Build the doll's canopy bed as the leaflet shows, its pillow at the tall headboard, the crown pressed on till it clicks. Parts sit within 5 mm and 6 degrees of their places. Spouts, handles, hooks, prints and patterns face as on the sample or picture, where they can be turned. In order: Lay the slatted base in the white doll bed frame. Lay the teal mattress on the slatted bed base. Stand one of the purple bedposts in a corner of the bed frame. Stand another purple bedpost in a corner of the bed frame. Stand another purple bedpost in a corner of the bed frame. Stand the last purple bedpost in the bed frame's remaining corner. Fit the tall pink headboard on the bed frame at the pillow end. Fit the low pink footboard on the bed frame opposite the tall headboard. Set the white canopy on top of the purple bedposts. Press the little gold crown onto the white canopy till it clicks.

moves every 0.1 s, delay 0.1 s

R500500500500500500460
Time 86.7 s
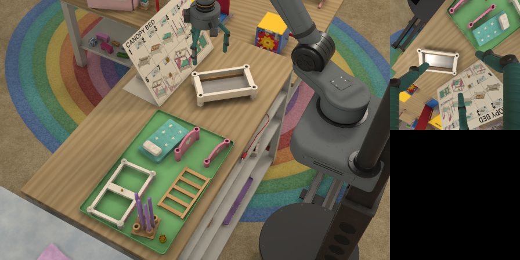C551 R507799579500600501452500412128e550697551

R499503494500500500460
R498509484500500500460
R495516472500500500460
R493522461500500500460
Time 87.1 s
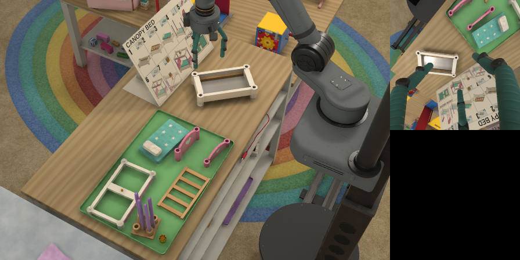C551 R506804571500600500452500413099e548696548

R493525454500501500460
R493526453500501500460
R493526453500501500460
R493526453500500500462
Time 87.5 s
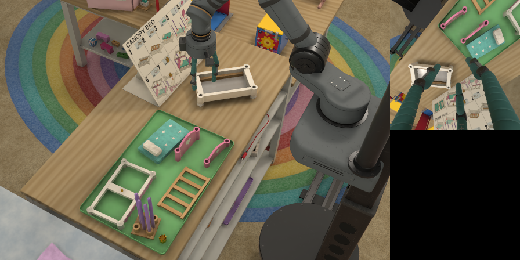C551 R502814553500600501450501413067e540698539

R493526452
R493526452
R493527452499501500500
R492526453
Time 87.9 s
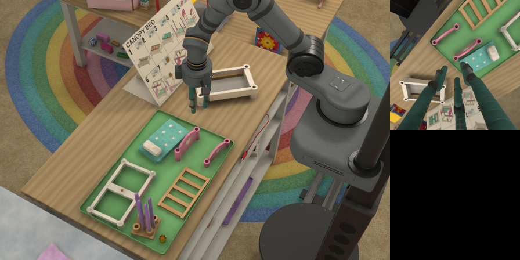C551 R499826532500600501450501413038e530702527

R492526453
R493526453500500500500
R493527453
R492527452
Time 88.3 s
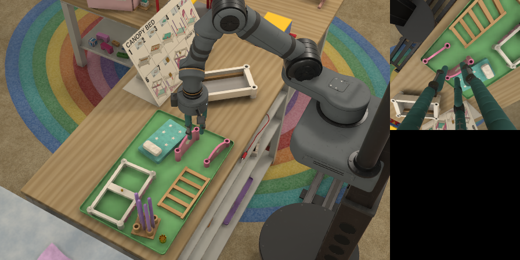C551 R496838512501600501450501414038e519710513

R492526453500501501500
R493526453
R493526453
R492526454499501500500
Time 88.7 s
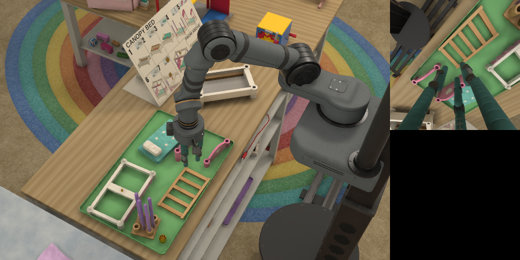C551 R492851489500600501449501414038e512721495

R493522462
R495516472
R498508484
R500503494
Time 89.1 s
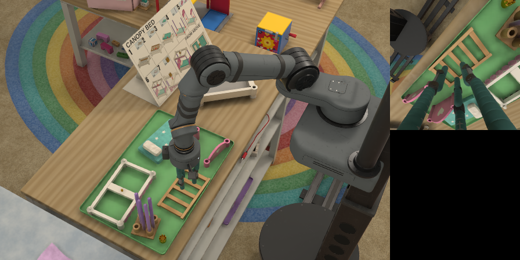C551 R490857478501600501448501415038e509728485

R499500499
hold
hold
hold
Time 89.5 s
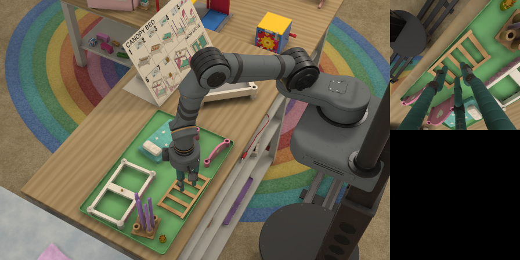C551 R490857478500600500448500415038e509728485

R499506500
R498513500
R497519500499500501500
R497521499
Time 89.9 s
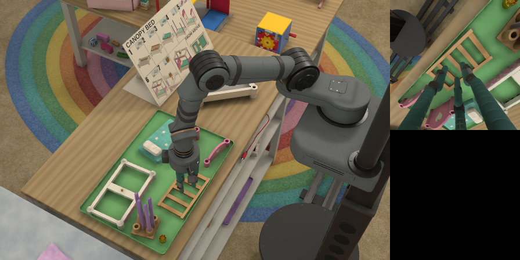C551 R489862478500600499448499414038e507733485

R499518500
R499514500
R500508500
hold
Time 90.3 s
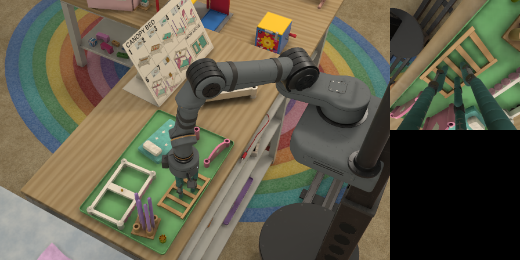C551 R488868478500600499448499415038e506738484

hold
R500499500500499500474
hold
hold
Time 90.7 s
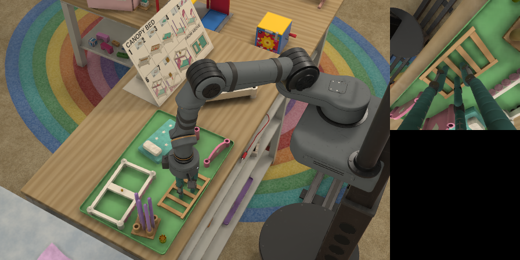C551 R488868478499600499449499414030e506738484

hold
hold
hold
hold
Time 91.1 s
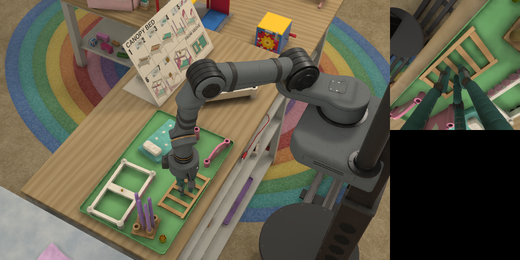C551 R488868478500600499449499414022e506738484

hold
R500490500
R501479501500501500500
R504470510500503500500
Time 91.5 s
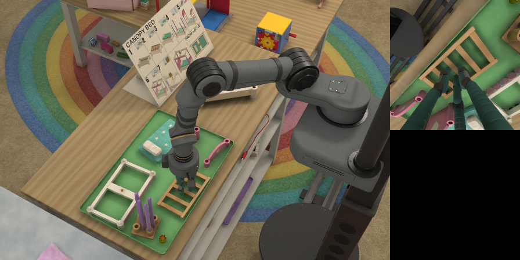C551 R488864478499600499448499414022e507734485

R507466522501505500500
R510468533501507500500
R512471540501509499500
R514475544501510499500
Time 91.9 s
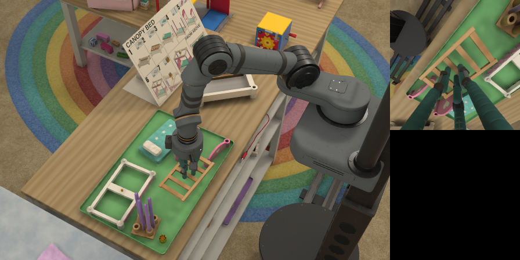C551 R493850491498600500440499420022e512720495

R515478546502510499500
R515481547502509500500
R515484548502509500500
R516488549501509500500
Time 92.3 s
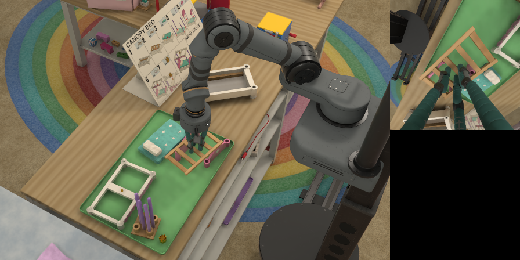C551 R499841511498600502429500429022e518711511

R516491549501509499500
R516494550501509499500
R515496550502509500500
R515499550502509500500
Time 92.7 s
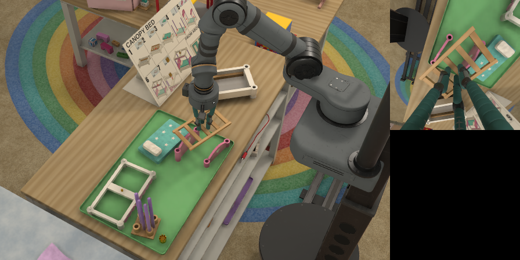C551 R507839532499600504421501439022e524708527

R516500550502510500500
R516502550501509500500
R515503550501509500500
R515505551502509500500
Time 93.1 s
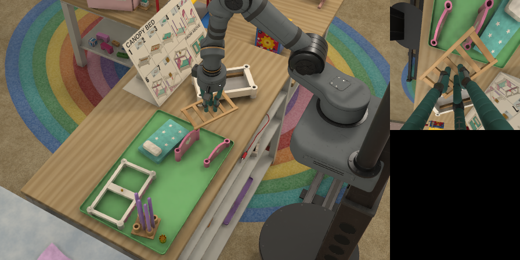C551 R514839554500600505413502451022e530710544

R515505550502509500500
R515505550502509500500
R515506550502509500500
R514506550502509501500
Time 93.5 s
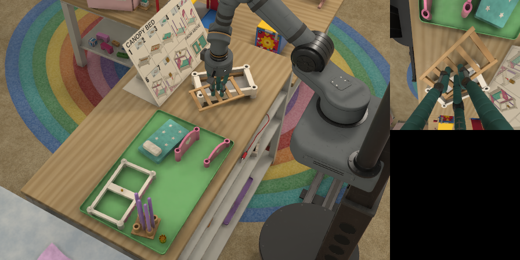C551 R521842576501600507407503463022e537713559

R515507550502510501500
R515509549501509500500
R514512545501508500500
R510514533502507500500
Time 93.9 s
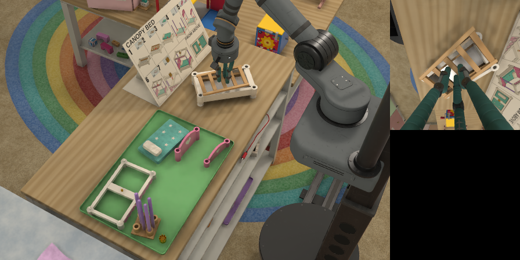C551 R529847598502600508403503478022e544720573

R506513520502505500500
R502507508
R500502502
hold
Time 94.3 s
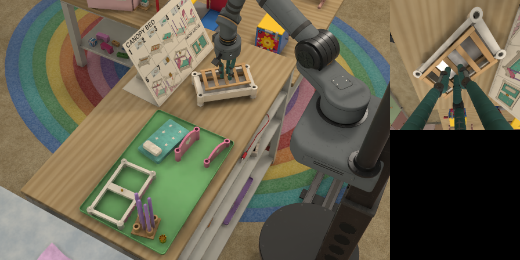C551 R530850602502600509402504481022e545724576

hold
R498502500500500501500
R497504500
R498506500500500501500
R499507499
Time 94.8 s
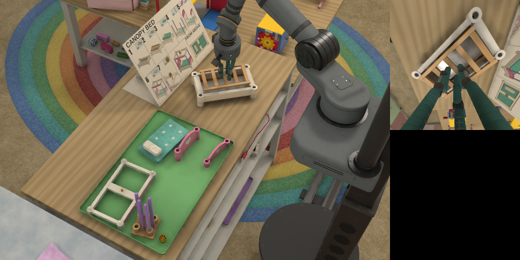C551 R529851602501600509402503481022e545725577

R499506499
R497503499
R497503499499499502500
R499503499499499504500
